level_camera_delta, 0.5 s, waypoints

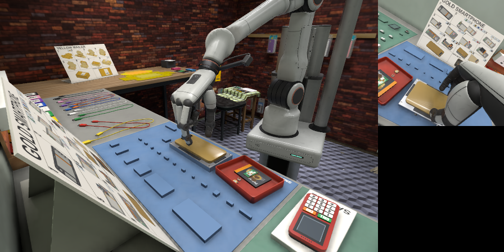R 26 283 559, 8 99 -10, -76 0 -64, 35, tips 22 27 177, 22 105 178, 9 61 106, -14 57 94, -31 55 85. Base. Camera 344, 0 41 91, 100 1 0

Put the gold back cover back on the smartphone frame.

R501468505500500500521t500487500i500514500m500500500r500500500l500500500 B500500500
